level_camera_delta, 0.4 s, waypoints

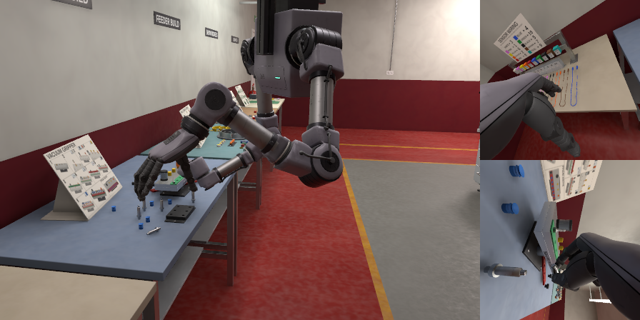R -210 515 1729, 26 56 78, -88 -20 44, 0, tips 15 36 125, 21 58 126, 5 45 63, -12 43 56, -28 40 51. L -158 280 846, 0 100 0, 94 0 35, 96, tips 15 12 123, 26 -105 124, 5 -106 125, -16 -106 122, -40 -102 103. Base. Camera 615, 0 24 97, 100 -1 0

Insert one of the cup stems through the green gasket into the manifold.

R500500500499500500499t502509497i499491497m500499501r500499500l500500500 L500500500500500500500i500500500m500500500 B530490398
